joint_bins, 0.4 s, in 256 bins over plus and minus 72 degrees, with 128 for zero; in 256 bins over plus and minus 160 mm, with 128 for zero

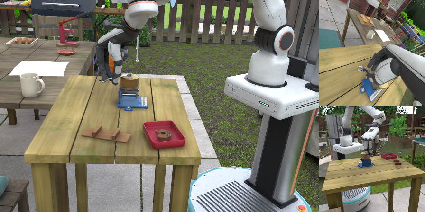R joints 4 28 91 -62 70 81, 678 -172 114, 0 0 -100, 13 -99 0, 20, tips 21 43 177, 34 85 178, 9 84 178, -14 61 80, -32 60 72. Torso joints 509. Base. Camera 1139 783 477, -53 -75 -40, -83 55 6

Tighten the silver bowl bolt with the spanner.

130 136 116 126 148 133 10 129 130 127 128 128 128 128 128 128 128 128 128 128 128 128 128 128 128 128
